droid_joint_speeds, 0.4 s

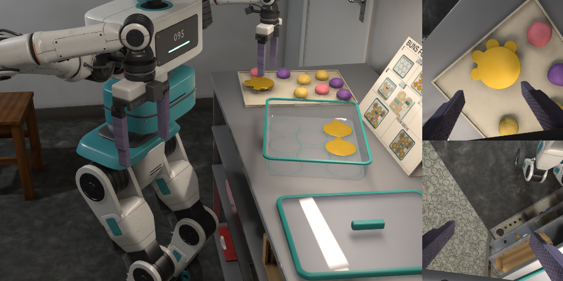R joints 2 110 20 116 -62 100 -148, 324 -391 270, 0 0 -100, 0 100 0, 128. L joints 101 130 -94 128 88 -98 2, 168 520 105, 1 -2 -100, -7 100 -2, 97. Torso joints 334. Base. Camera 1018 -1239 901, -46 74 -49, 85 53 0

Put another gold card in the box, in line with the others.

[0.01, -0.01, -0.01, 0.01, -0.01, 0.00, 0.00, 0.00, 0.00, 0.22, -0.25, -0.06, -0.20, 0.22, -0.03, 0.24, 0.003, 0.000, 0.000, 0.000]
